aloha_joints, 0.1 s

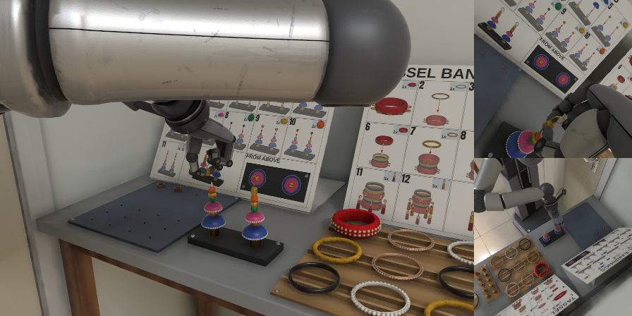R joints 84 61 85 131 43 81 -81, 454 -131 914, 4 10 -99, 94 -35 0, 1, tips 15 28 90, 15 46 92, 6 37 56, -8 35 50. Torso joints 770. Base. Camera -114 -461 1143, 86 42 -29, 43 -90 -3
[1.465, 1.067, 1.476, 2.289, 0.747, 1.412, -1.420, 0.01, 0.015, 0.028, 0.090, 0.015, 0.046, 0.092, 0.006, 0.037, 0.056, -0.008, 0.035, 0.050, 0.770, 0.000, 0.000, 0.000]

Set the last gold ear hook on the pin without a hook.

[1.468, 1.080, 1.481, 2.297, 0.753, 1.445, -1.385, 0.00, 0.014, 0.031, 0.089, 0.016, 0.043, 0.091, 0.005, 0.037, 0.056, -0.008, 0.035, 0.049, 0.771, 0.000, 0.000, 0.000]
